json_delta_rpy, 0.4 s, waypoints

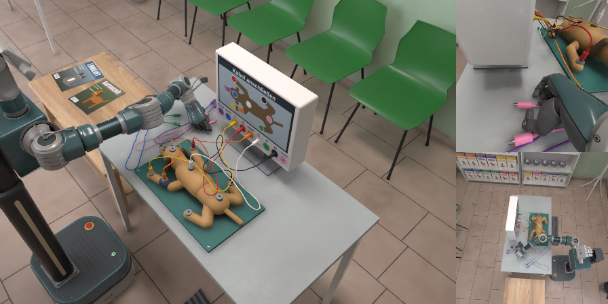R 695 -218 -3, 39 -25 -89, -53 -85 1, 15, tips 18 26 106, 18 68 108, 6 43 74, -10 40 66, -21 40 59. Base. Camera -144 -1164 1209, 48 48 -74, 71 -71 0

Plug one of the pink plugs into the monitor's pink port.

{"arm": {"position": {"x": 11.3, "y": -2.4, "z": -0.4}, "rotation": {"roll": -0.2, "pitch": -0.3, "yaw": 0.7}, "grip": 0.16, "thumb": {"thumb_x": -0.5, "thumb_y": -0.4, "thumb_z": 0.1}, "index": {"index_x": 0.0, "index_y": 0.1, "index_z": 0.0}, "middle": {"middle_x": 0.0, "middle_y": 0.2, "middle_z": -0.3}, "ring": {"ring_x": -0.1, "ring_y": 0.0, "ring_z": -0.3}, "little": {"little_x": 0.3, "little_y": 0.0, "little_z": 0.0}}, "base": {"forward": -0.2, "left": -0.4, "turn_left": 0.0}}
